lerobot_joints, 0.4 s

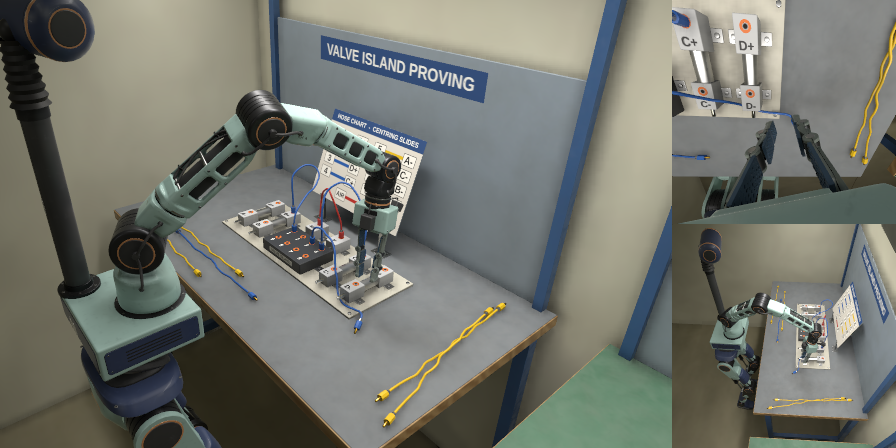R joints 29 43 21 84 -21 66 -20, 534 -158 136, -17 -5 -98, 33 -95 -1, 30. Torso joints 420. Base. Camera -257 -981 899, 56 67 -48, 77 -63 2
{"j1.pos": 28.7, "j2.pos": 42.8, "j3.pos": 21.5, "j4.pos": 83.8, "j5.pos": -21.1, "j6.pos": 66.0, "j7.pos": -20.1, "grip.pos": 22, "t1.pos": 420.4, "forward.pos": 0.0, "left.pos": 0.0, "turn_left.pos": 0.0}

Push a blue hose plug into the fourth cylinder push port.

{"j1.pos": 22.7, "j2.pos": 51.9, "j3.pos": 16.9, "j4.pos": 76.3, "j5.pos": -27.6, "j6.pos": 78.1, "j7.pos": -21.9, "grip.pos": 22, "t1.pos": 420.4, "forward.pos": 0.0, "left.pos": 0.0, "turn_left.pos": 0.0}
